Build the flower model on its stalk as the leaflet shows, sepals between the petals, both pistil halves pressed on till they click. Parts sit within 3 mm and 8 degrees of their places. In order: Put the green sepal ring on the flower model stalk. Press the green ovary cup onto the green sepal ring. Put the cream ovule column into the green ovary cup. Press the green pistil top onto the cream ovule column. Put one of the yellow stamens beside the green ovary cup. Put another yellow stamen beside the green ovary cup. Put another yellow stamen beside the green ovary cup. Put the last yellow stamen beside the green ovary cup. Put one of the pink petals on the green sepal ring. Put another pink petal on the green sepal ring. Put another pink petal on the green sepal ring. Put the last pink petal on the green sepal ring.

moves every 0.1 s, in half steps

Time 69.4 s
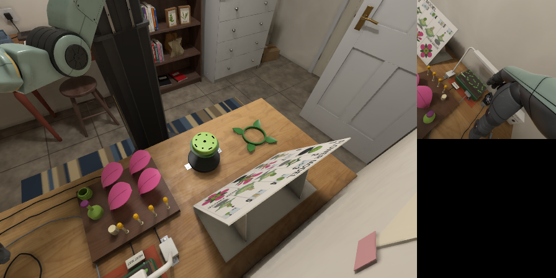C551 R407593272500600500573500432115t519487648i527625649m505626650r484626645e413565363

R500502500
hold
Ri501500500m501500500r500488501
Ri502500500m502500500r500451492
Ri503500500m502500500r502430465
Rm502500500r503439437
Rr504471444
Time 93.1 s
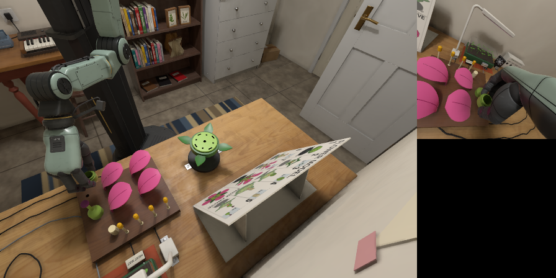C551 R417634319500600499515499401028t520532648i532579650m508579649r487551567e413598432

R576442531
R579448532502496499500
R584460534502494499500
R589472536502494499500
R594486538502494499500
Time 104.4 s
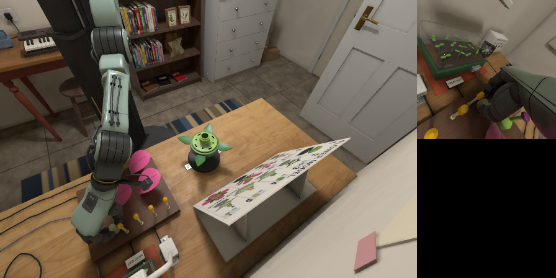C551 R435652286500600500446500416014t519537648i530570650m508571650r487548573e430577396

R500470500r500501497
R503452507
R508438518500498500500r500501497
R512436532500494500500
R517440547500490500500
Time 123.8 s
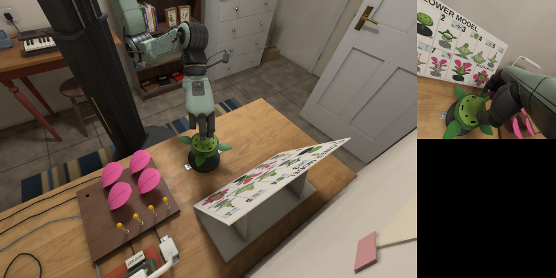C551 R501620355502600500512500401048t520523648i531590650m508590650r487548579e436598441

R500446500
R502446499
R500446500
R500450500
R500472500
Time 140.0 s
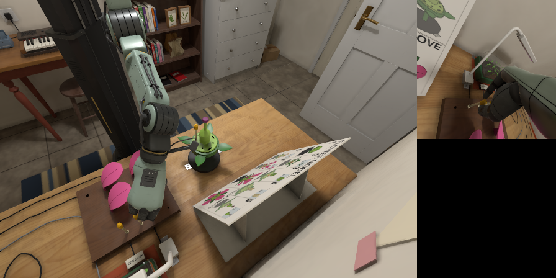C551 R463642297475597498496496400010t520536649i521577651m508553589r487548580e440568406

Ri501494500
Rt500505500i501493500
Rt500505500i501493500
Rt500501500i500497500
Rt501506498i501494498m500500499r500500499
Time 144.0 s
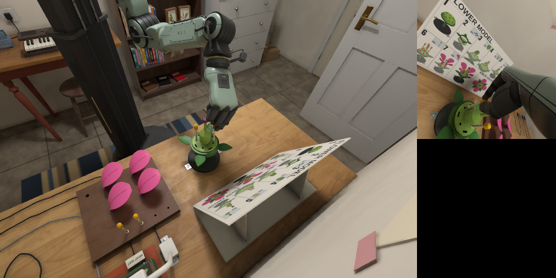C551 R509614353478597490528497404000t520543648i522569650m508554576r487552568e445581439

R500504500499500498500
R500508500
R498510501499500498500
R498512501
R500514500
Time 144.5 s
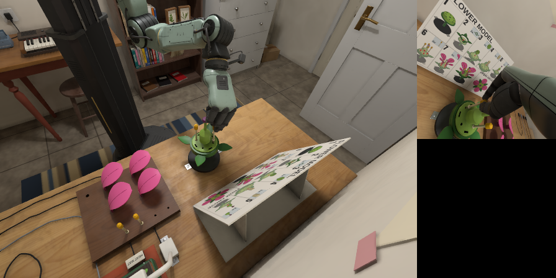C551 R509615353479597490528496404000t520543648i522569650m508554576r487552568e444582439

R500514500
R500512500
R500512500
R500514500
R500512500
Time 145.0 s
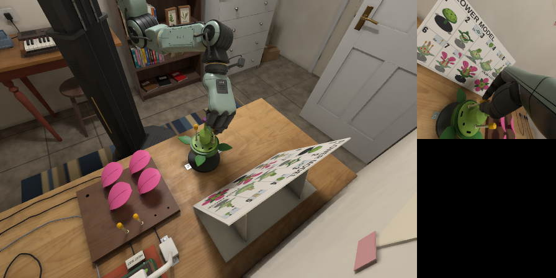C551 R509618353479597490528496404000t520543648i522569650m508554576r487552568e443582440

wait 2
R500502500t503513496i502487495
Rt501505498i501495498
Rt500499500i500501500
hold
Ri500501500
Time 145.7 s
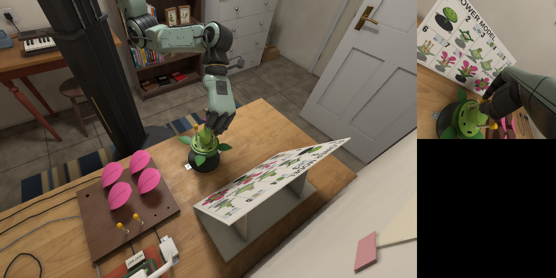C551 R509619353479597490528496404002t519541649i521570650m508554576r487552568e443582440

Rt500499500
Rt500498500i499502500
Rt500494500i499506500m500500502r500499502
Rm500499506r500498506
Rt500497500m500497507r500499506
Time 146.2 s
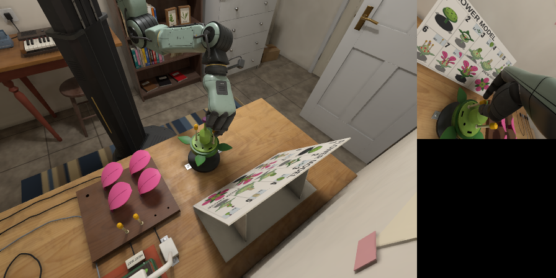C551 R509619353479597490528496404009t519537649i521575650m508554578r487551570e443582440

R500500500i500501500m500499508r500499507
R500480500r500499506
R503456497m500501505r500498505
R519458474501496497500
R535476447502492495500m500500503
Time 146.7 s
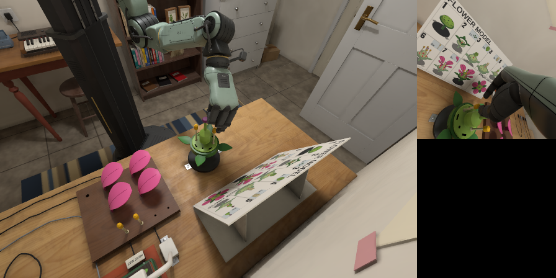C551 R510613352480597489529495404009t519536649i521577650m508552587r487549579e445581437

R515492427504490494500m500500502
R480500419503490492500
R450502419501490493500
R433500425501488493500
R427500428501488493500
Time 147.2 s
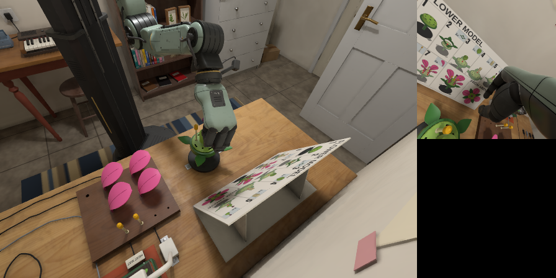C551 R505610330486599491539497408009t519536649i521577650m508552589r487548579e445577426

R429502427501490493500
R431504426501490493500
R430506429501490493500
R425512433501490493500
R422518439501490493500
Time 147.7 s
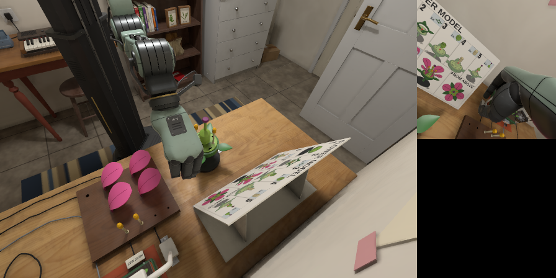C551 R488611312493599492547496412009t519536649i521577650m508552589r487548579e436575416

R419526447501490493500
R417534454501490493500
R419538458502490495500
R417540459502490495500
R418544460502490495500
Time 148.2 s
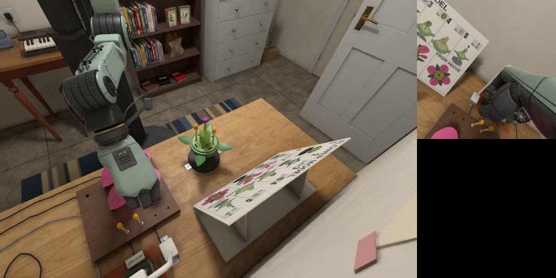C551 R464621297500600494556495418009t519536649i521577650m508552589r487548579e426571406

R423544462502490495500
R449546475503494497500
R480548489
R497534499
hold
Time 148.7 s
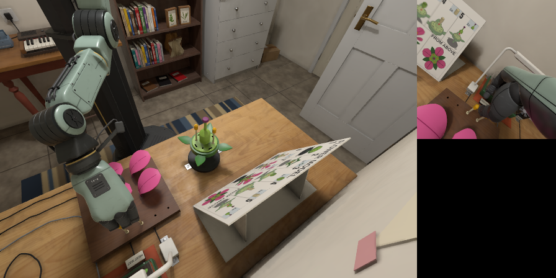C551 R453632291503600497560495420009t519536649i521577650m508552589r487548579e421567399

hold
hold
hold
hold
hold
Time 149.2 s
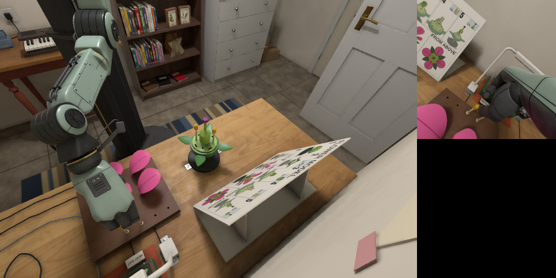C551 R453632291503600496560495420009t519536649i521577650m508552589r487548579e421567400

hold
R503518501
R503534501
R502536499
R499530498
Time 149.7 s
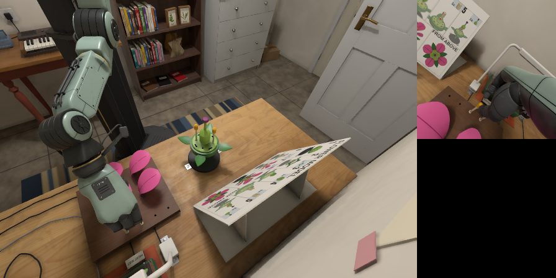C551 R453636291503600496560495420009t519536649i521577650m508552589r487548579e421566399

R500528500
R500526500
R500516500
hold
hold
Rt500501500i500497500
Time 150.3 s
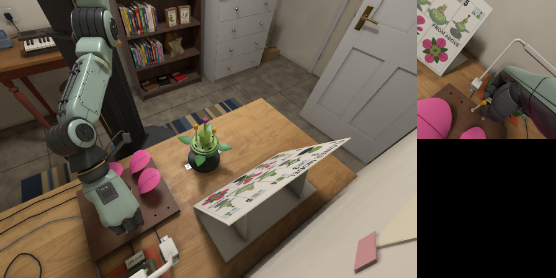C551 R453642291503600496560495420009t519536649i521577650m508552589r487548579e421565397

Rt500505500i500494500
hold
Rt500504500i501494500
Rt500504500i501494500
Rt500504500i501494500
